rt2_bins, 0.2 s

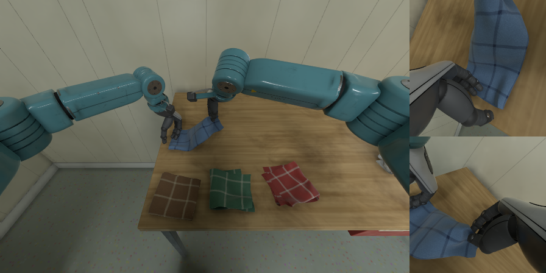R 621 -31 910, 0 0 -100, 100 8 0, 0, tips 18 42 122, 23 57 124, 4 56 124. L 603 132 827, -36 21 -91, -79 45 42, 42, tips 15 -18 124, 21 -75 126, 4 -76 126. Base. Head 0 45. Camera 210 0 1227, 71 0 -71, 0 -100 0

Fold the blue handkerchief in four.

0 129 124 121 128 128 128 255 128 128 128 128 128 128 128 128 128 128 128 128 128 128 128 139 128 128 128 127 127 128 128 128 128 128 128 128 128 128
